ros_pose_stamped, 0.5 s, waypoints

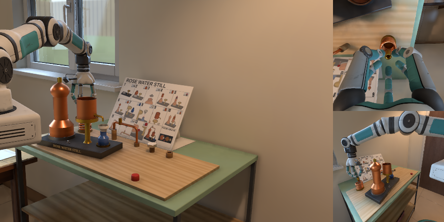R 581 531 158, 0 -1 -100, 67 74 -1, 37, tips 0 -27 147, 25 -8 147, 16 22 146, -16 21 146, -25 -8 146. Base. Camera -105 -936 492, 62 75 -23, 78 -63 3
pose: {position: {x: 0.5808, y: 0.5307, z: 0.1578}, orientation: {x: 0.360, y: 0.933, z: -0.003, w: 0.001}}
gripper: {position: 0.0373}
thumb: {thumb_x: 0.0000, thumb_y: -0.0267, thumb_z: 0.1466}
index: {index_x: 0.0250, index_y: -0.0082, index_z: 0.1469}
middle: {middle_x: 0.0157, middle_y: 0.0217, middle_z: 0.1462}
ring: {ring_x: -0.0156, ring_y: 0.0214, ring_z: 0.1463}
little: {little_x: -0.0247, little_y: -0.0081, little_z: 0.1463}
base: {forward: 0.0000, left: 0.0000, turn_left: 0.000}

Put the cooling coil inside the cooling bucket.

pose: {position: {x: 0.5811, y: 0.5307, z: 0.1256}, orientation: {x: 0.360, y: 0.933, z: -0.003, w: 0.001}}
gripper: {position: 0.0238}
thumb: {thumb_x: 0.0000, thumb_y: -0.0183, thumb_z: 0.1466}
index: {index_x: 0.0162, index_y: -0.0050, index_z: 0.1464}
middle: {middle_x: 0.0116, middle_y: 0.0170, middle_z: 0.1463}
ring: {ring_x: -0.0111, ring_y: 0.0156, ring_z: 0.1464}
little: {little_x: -0.0183, little_y: -0.0059, little_z: 0.1464}
base: {forward: 0.0000, left: 0.0001, turn_left: 0.000}
